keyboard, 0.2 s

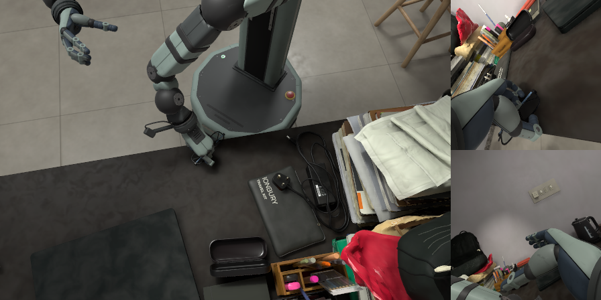R -261 616 490, 92 5 -40, -37 -30 -88, 81, tips 13 -10 103, 18 89 104, 3 90 105, -11 90 102. L -67 939 352, 2 100 -3, -72 3 69, 27, tips 13 -12 90, 13 -67 92, 5 -36 63, -8 -34 56. Camera 937, 0 93 37, 100 0 0

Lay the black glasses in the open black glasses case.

L> a1 f1 w1 x1 thumb 1 -1 0 index 0 1 0
